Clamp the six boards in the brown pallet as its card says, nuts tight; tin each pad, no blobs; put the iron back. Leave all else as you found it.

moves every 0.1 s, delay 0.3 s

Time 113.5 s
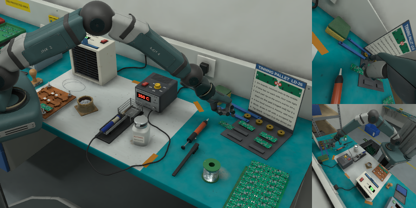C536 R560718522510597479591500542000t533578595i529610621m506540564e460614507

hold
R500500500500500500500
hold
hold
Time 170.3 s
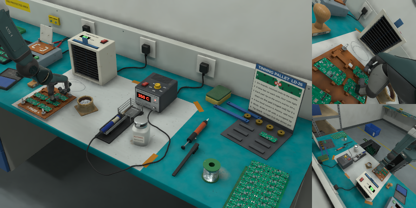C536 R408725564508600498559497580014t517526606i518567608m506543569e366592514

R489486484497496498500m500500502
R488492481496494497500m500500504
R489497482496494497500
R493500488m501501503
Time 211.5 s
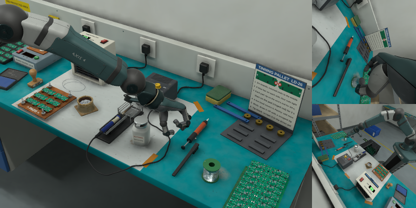C536 R525699486525589463584500555013t517527606i518566607m507543575e414605483

B565501524
B562501523
B557501521
B551501518
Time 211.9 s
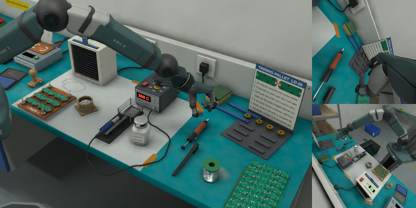C536 R550699511527590465580500561013t517527606i518566607m507543575e439606501

R499499499 B543501515
B532501511
R499498499500500500500 B522501507
B511500503
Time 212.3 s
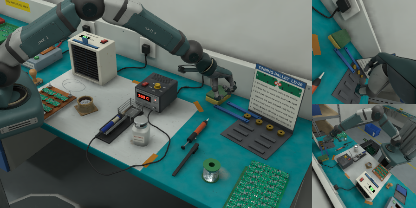C536 R568699534529590466576500565013t517527606i518566607m507543575e458605517

hold
hold
hold
hold
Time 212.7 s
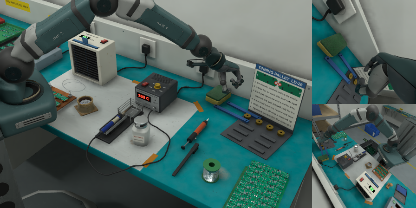C536 R572699539529590466575500566013t517527606i518566607m507543575e463605521

hold
hold
hold
R504506502
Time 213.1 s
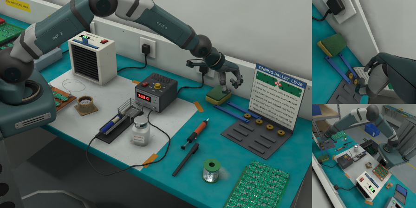C536 R572699539529590467575500566013t517527606i518566607m507543575e462605521

R508512504
R510515505
R510515505
R510515505500500500500
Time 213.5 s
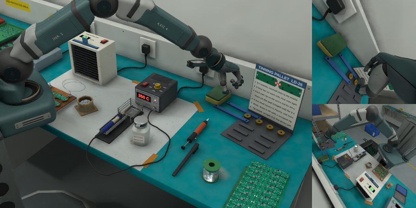C536 R574701540529590467575500566013t517527606i518566607m507543575e464608521

R510515505
R510514505
R510514505
R510514506500499500500
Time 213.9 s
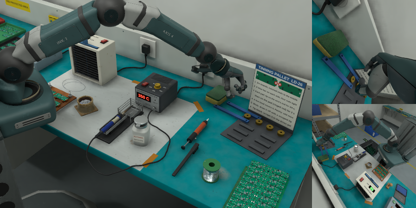C536 R578708542529590467575500566013t517527606i518566607m507543575e468616523

R510515506
R509515505
R509514505
R510514505
